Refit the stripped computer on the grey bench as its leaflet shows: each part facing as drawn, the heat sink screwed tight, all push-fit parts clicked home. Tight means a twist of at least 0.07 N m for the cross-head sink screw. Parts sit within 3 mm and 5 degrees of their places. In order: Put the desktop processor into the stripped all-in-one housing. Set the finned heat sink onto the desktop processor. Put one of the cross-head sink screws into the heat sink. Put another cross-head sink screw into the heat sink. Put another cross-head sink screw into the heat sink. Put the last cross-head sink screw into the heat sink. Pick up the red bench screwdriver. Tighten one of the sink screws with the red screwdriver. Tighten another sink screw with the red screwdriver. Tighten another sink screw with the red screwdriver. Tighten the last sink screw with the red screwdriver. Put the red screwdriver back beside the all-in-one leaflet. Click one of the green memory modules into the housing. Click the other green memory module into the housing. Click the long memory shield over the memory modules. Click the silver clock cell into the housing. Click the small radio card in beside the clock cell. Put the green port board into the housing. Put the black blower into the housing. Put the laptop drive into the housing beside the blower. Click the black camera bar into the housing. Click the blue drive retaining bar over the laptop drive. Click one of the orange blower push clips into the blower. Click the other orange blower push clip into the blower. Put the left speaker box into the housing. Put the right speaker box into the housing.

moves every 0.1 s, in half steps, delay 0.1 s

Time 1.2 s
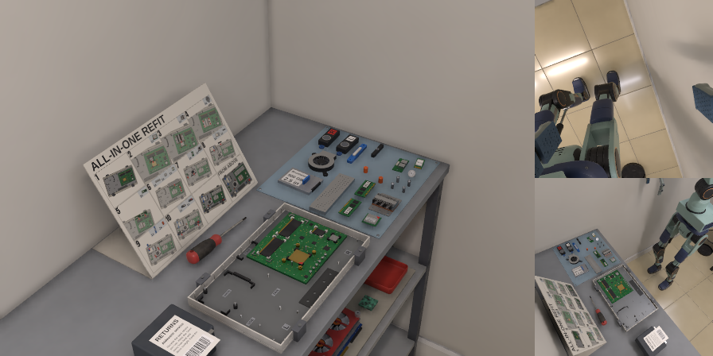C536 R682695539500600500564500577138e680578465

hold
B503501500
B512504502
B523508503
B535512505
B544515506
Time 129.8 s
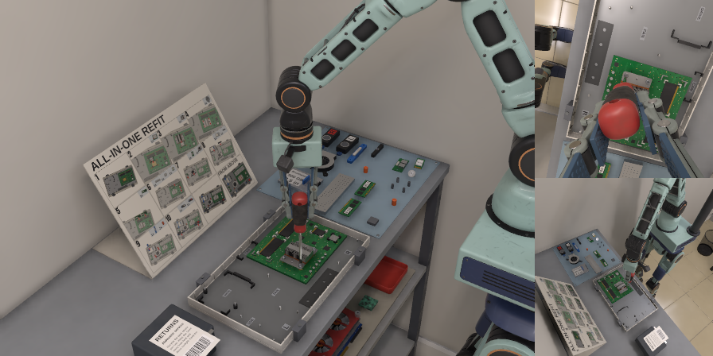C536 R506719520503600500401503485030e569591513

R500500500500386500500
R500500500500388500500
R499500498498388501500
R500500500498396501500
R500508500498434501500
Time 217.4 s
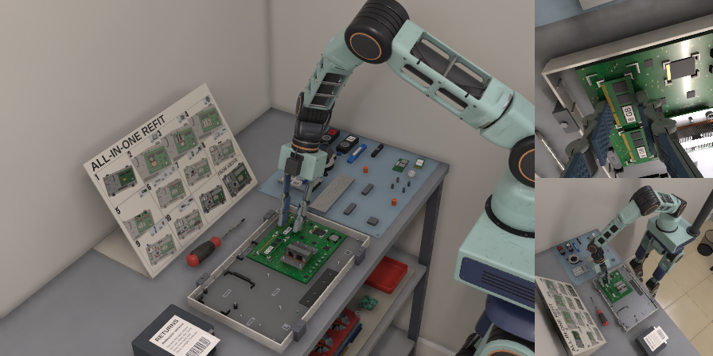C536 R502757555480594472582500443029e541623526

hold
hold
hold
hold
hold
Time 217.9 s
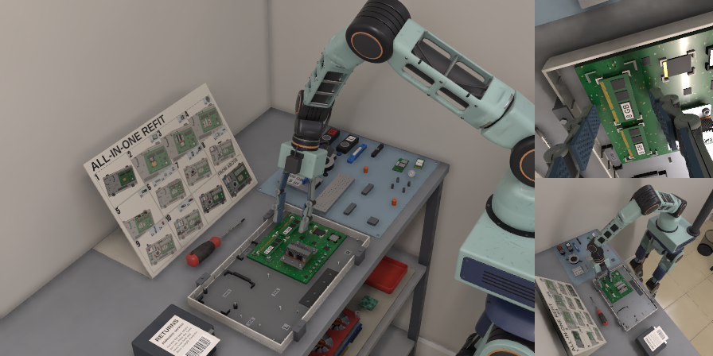C536 R502756555481594471582499443059e541623526

R502484503
R505456506
R518446524
R540462550500498500500
R556480573
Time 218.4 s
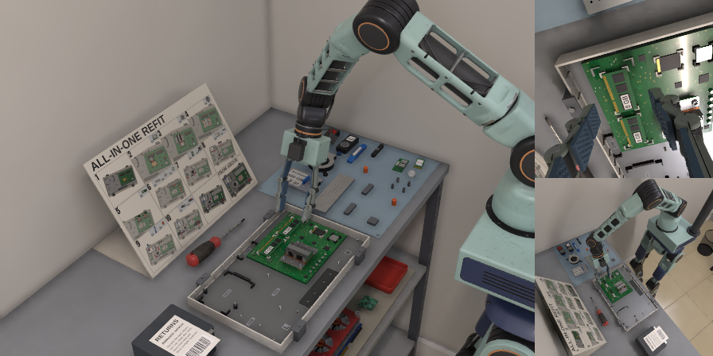C536 R506747561481594472583500444059e545617527

R563492580500498500500
R565500579500498500500
R565502581500498500500e517518552
R562504578e515522549
R560506575
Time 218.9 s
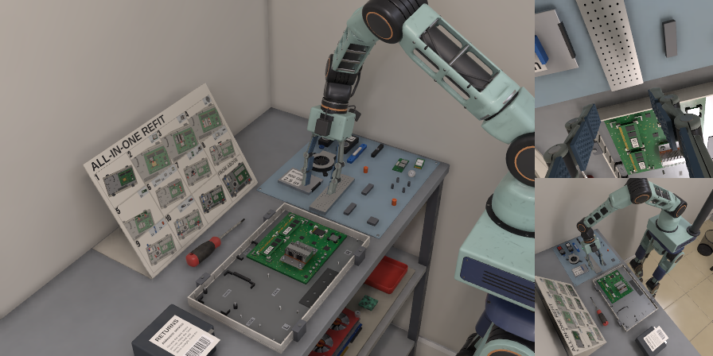C536 R523746582481594471583500445059e551621541

R546516558
R527530535
R510530513
R502514503
hold
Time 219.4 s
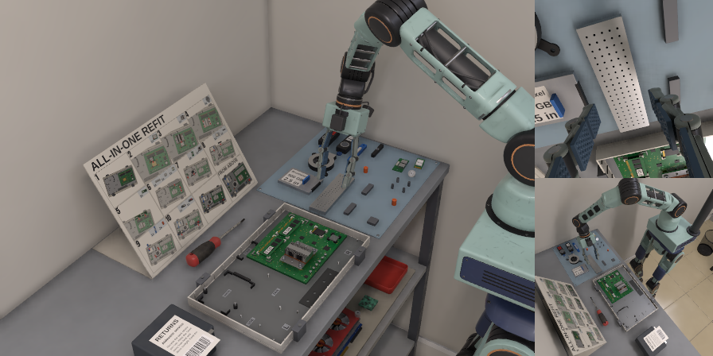C536 R530752591481594471583500445059e553626548

R500500500
hold
R500510500500498500500
R500526500
R500536500
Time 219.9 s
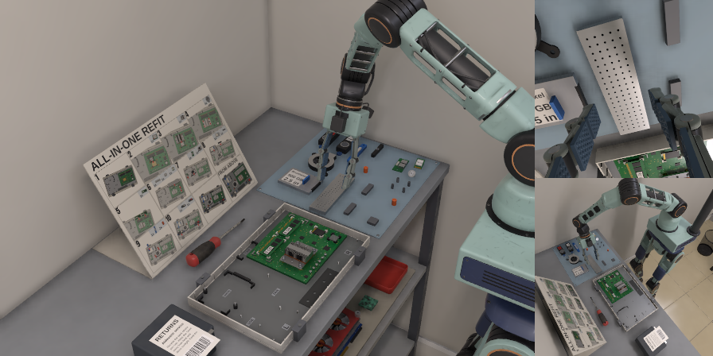C536 R530754591481594471584500446059e552628549

R502536499
R501524502
R501510502
hold
hold
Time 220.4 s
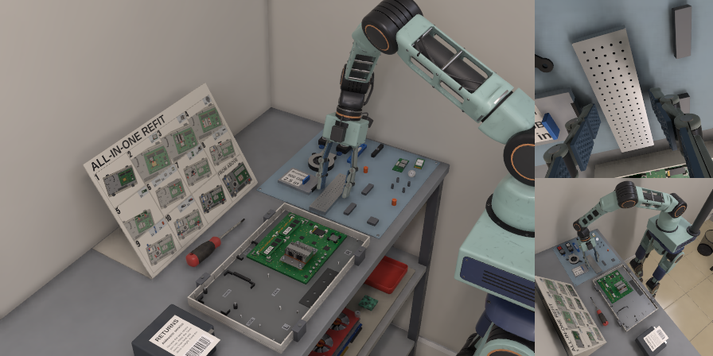C536 R531759591481594471584500446059e552631551

hold
R500500500501500502474
hold
R500500500500500500500
hold
hold
